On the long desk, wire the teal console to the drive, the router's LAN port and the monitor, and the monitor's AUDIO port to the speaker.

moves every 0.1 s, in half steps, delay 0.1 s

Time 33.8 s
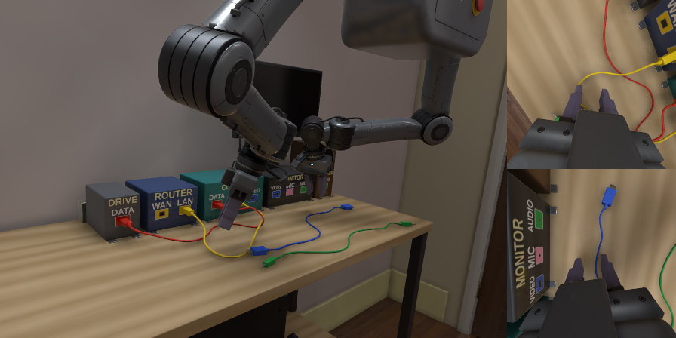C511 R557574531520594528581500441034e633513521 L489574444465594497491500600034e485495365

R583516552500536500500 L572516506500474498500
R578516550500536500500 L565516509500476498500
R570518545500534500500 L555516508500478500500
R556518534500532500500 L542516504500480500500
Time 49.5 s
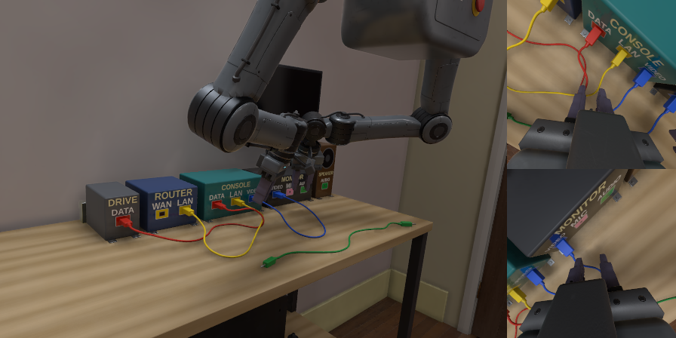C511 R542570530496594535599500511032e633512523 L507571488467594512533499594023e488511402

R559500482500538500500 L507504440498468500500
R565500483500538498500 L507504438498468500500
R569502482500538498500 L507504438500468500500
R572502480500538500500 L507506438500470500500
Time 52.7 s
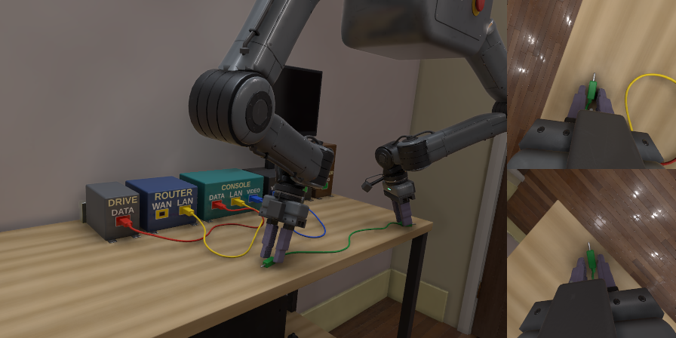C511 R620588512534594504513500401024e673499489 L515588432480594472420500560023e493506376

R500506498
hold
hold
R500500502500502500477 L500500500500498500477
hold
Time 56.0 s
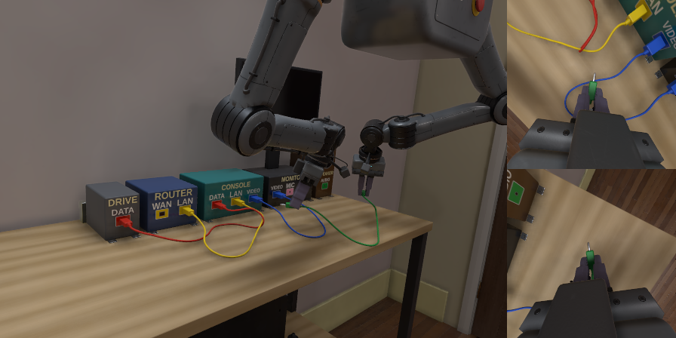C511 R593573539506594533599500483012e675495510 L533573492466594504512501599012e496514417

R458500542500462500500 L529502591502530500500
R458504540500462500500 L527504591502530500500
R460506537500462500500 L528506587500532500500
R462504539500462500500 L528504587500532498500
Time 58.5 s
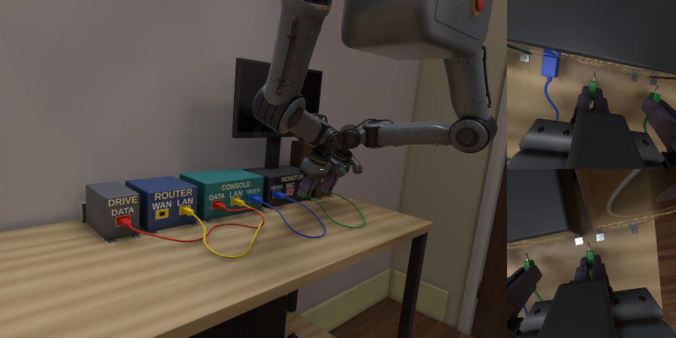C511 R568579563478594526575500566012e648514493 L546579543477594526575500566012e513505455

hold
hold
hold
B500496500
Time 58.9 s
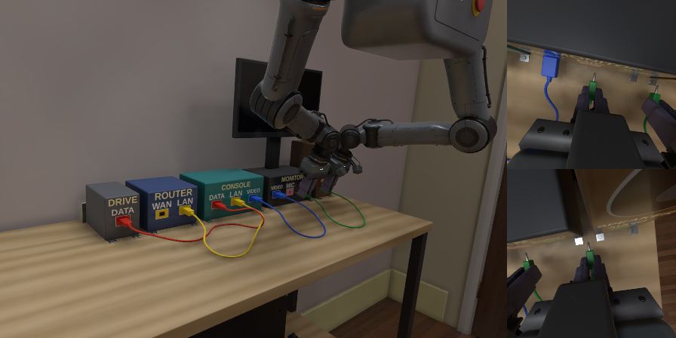C511 R569579563478594526575500566012e648514493 L546579543477594526575500567012e512503458

B500484500
B500469500
B500462500
R505498505 B500467500
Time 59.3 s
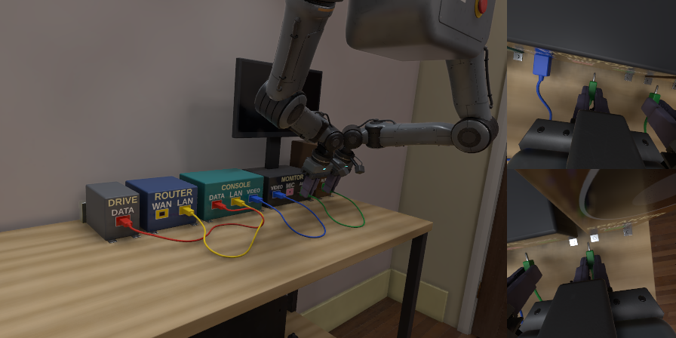C511 R573579567477594526575500566012e653514498 L550579547477594526575500566012e517503462

B500482500
hold
hold
hold
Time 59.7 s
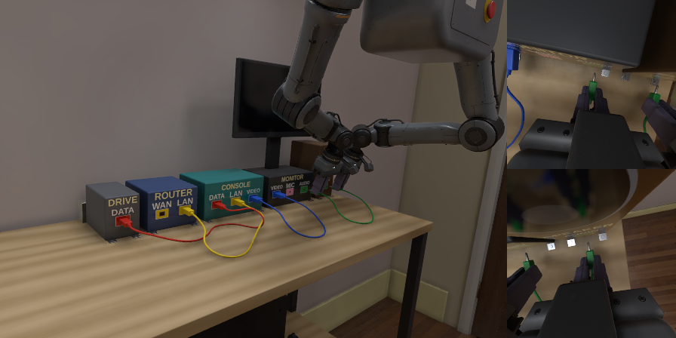C511 R581579574477594526575500566012e660514504 L558579554477594525575500567012e525503469

hold
hold
hold
hold
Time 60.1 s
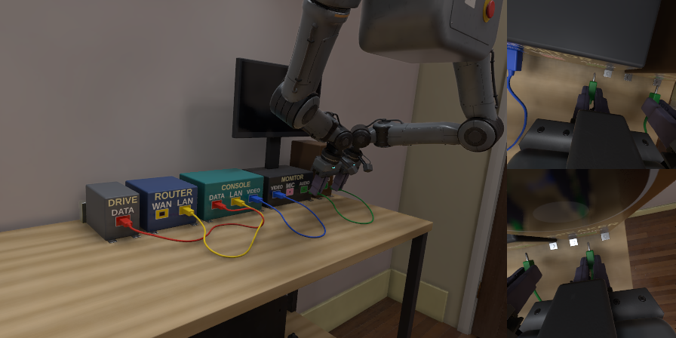C511 R580579573478594526575500566012e660514503 L557579554477594526575500567012e524503468

hold
R495500507 L497500506
R492500515502498500500 L492498511
R490500515 L492498513
R492500511 L495500509
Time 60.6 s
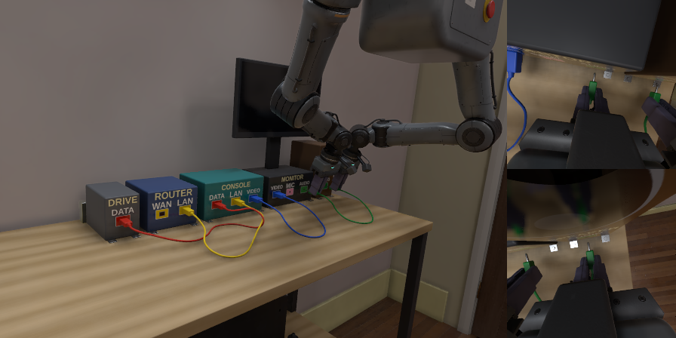C511 R579579575477594526575500566012e659515505 L556579555477594526575500567012e524503469

R493500507 L495500505
R493500507 L493500507500502500500
R490500511 L490500511
R490498515 L488498514
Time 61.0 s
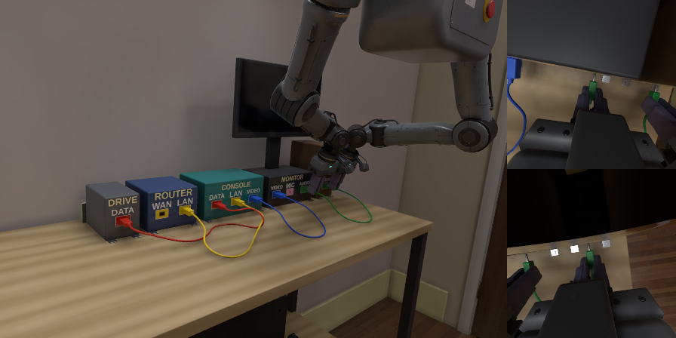C511 R577579577477594526575500567012e657515506 L555579556477594525575500566012e524502470

R490498513
hold
L497498506
hold
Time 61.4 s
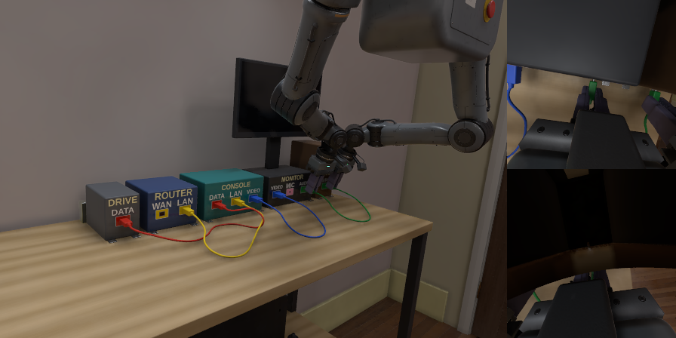C511 R576579578478594526575499567012e655516507 L554579558477594525575500566012e524501471

R497498508 L495498507502500500500
R487496518502500502500 L487498518
R478494529504502503500 L478496529504500503500
R473492532505502505500 L473492532506500503500
R473492534 L473492532506500503500
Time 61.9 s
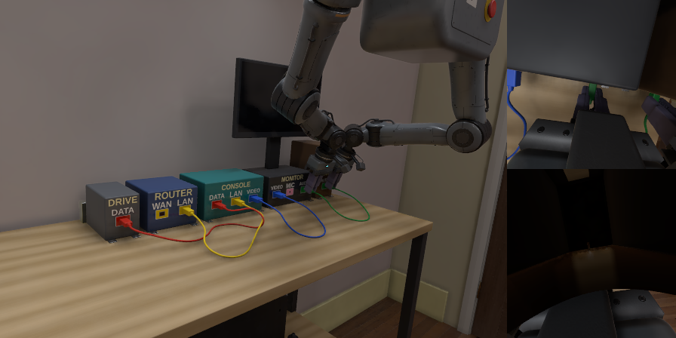C511 R575579579478594526575499566012e653516509 L553579559477594525575500566012e524500472

R471490536 L473490534
hold
hold
R482494524505500505500 L482494524
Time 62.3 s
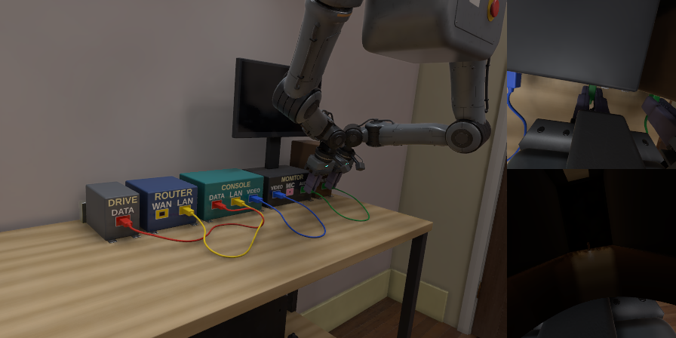C511 R575579579478594526575499567012e652516510 L553579559477594525575501566012e524500473

R492496513504500503500 L492498513504500501500
R497498506502500502500 L497498506502500500500
R502500502500500502500 L500500502500500500500
R502500502 L500500500
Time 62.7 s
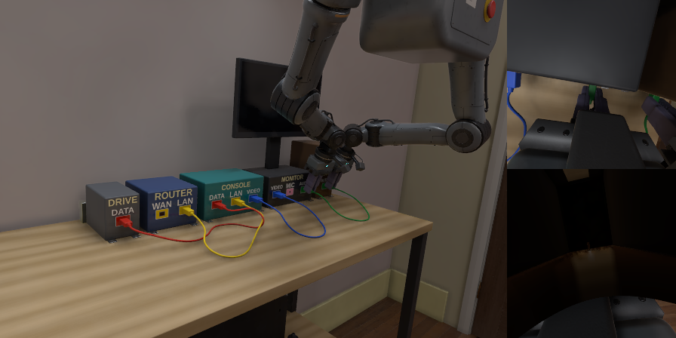C511 R575579579478594526575499567012e654516508 L553579559477594526575500566012e524501472

hold
hold
R502500502502500500530 L500500500500500500530
hold
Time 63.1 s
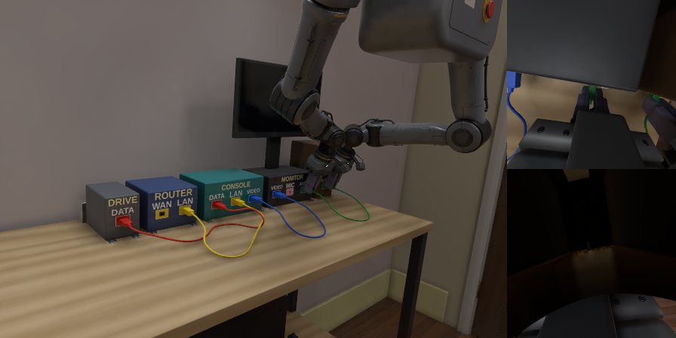C511 R575579579477594526575500567012e654516508 L553579559477594526575500566012e524501471

L502500500
R502500500500502498500
hold
R500500500500500500500
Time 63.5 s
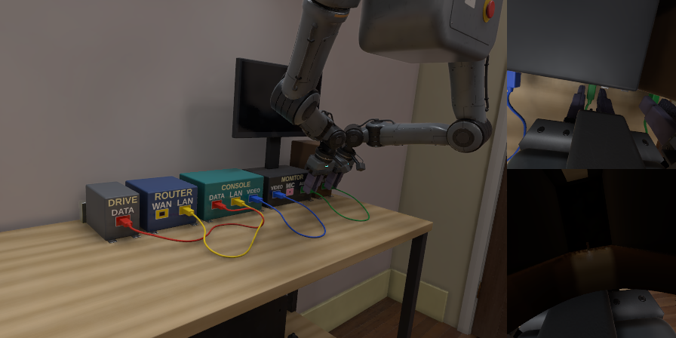C511 R576579579478594526575499566032e654516508 L553579559477594526575500566032e524501471

hold
hold
hold
Le503508490
Le509516481
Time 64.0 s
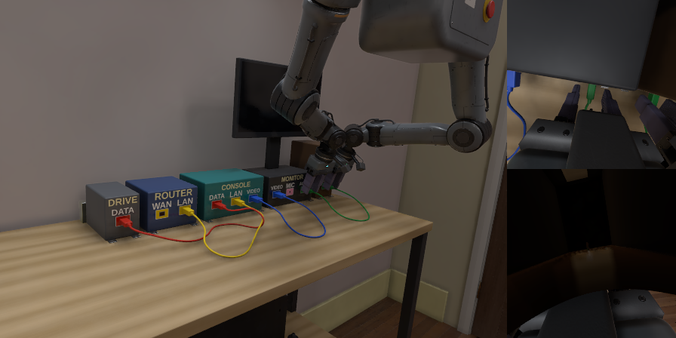C511 R576579579478594526575499566042e654516508 L553579559477594526575500566042e524501471

R500500498 Le511516479
R500488498 L500490498
R503468496 L503468496
R510448487 L510448489
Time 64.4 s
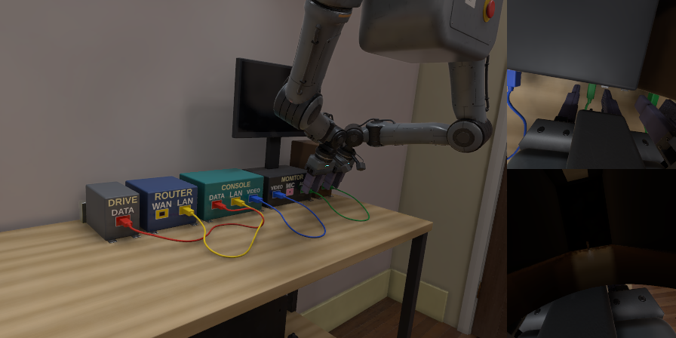C511 R576578579478594526575499566042e654516507 L553578559477594525575500566042e526504468

R522436473 L522436473
R534438460 L534438458
R543450452 L541450451
R543464452 L543464454
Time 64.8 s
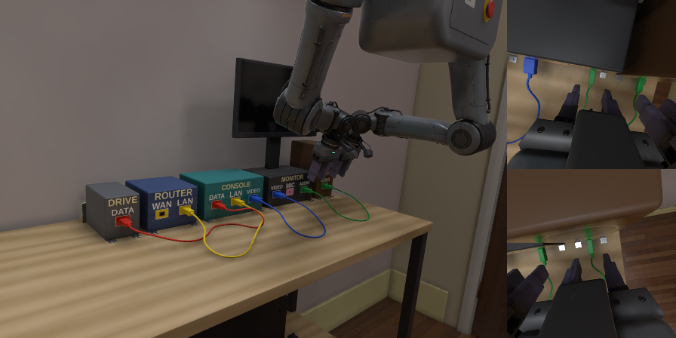C511 R580565574477594526575500566042e649517495 L558565553478594526575500566042e526508462

R538478459 L536478461
R524488473 L522488473
R510496489 L510494487
hold
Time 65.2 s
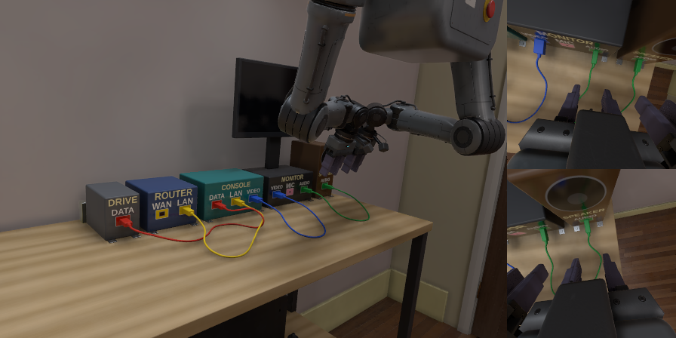C511 R588559565477594526575500566042e643516480 L565560545477594526575500566042e528511457

hold
R500500500
hold
hold
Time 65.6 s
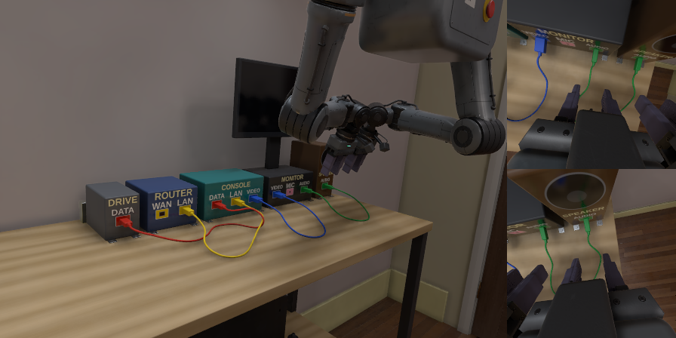C511 R588559565478594526575499566042e643516480 L566559544477594526575500566042e529511456

hold
hold
hold
hold
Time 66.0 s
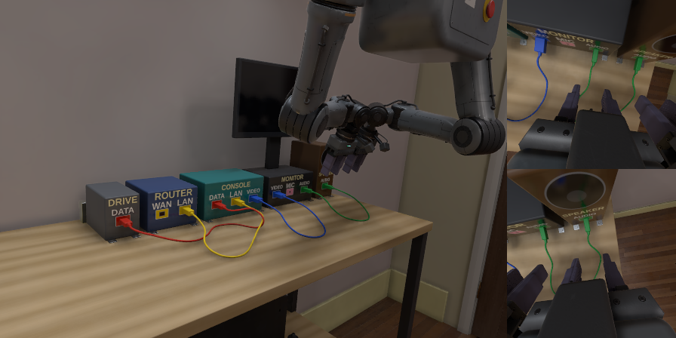C511 R588559565478594526575499566042e643516480 L566559544477594526575500566042e529511456

hold
hold
hold
hold
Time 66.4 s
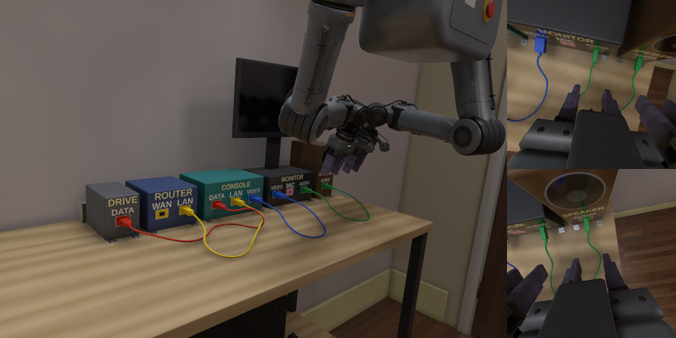C511 R588559565478594526575499566042e643516480 L566559544477594526575500566042e529511456

done
